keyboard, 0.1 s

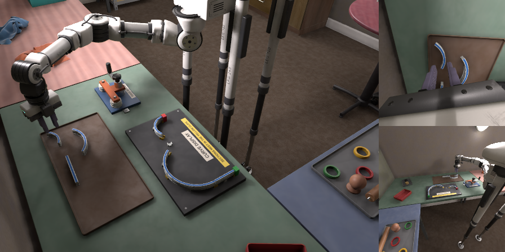R -472 727 741, -1 100 0, 65 0 76, 26. Base. Camera 809, 1 70 72, 100 -1 0

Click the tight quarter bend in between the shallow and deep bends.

> a1 f4 w2
